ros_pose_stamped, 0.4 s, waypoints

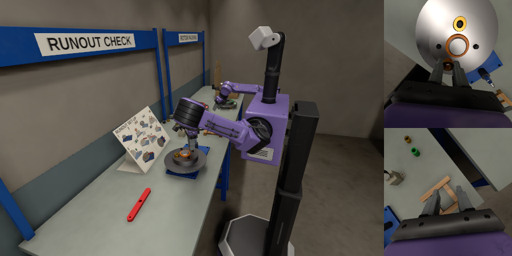R 452 -421 1035, 45 -19 -87, -37 -93 1, 40. L 411 125 1000, 0 0 -100, 66 -75 0, 25. Base. Camera -5 928 1551, 41 -80 -43, -90 -43 -4
right_pose: {position: {x: 0.4524, y: -0.4205, z: 1.0353}, orientation: {x: 0.950, y: -0.179, z: 0.249, w: 0.053}}
right_gripper: {position: 0.0405}
left_pose: {position: {x: 0.4110, y: 0.1251, z: 0.9999}, orientation: {x: -0.935, y: -0.354, z: -0.002, w: 0.002}}
left_gripper: {position: 0.0253}
base: {forward: 0.0000, left: 0.0000, turn_left: 0.000}

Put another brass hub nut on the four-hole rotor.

right_pose: {position: {x: 0.4526, y: -0.4204, z: 1.0350}, orientation: {x: 0.951, y: -0.179, z: 0.249, w: 0.052}}
left_pose: {position: {x: 0.4212, y: 0.0948, z: 0.9901}, orientation: {x: -0.898, y: -0.441, z: -0.002, w: 0.000}}
left_gripper: {position: 0.0169}
base: {forward: 0.0000, left: 0.0000, turn_left: 0.001}
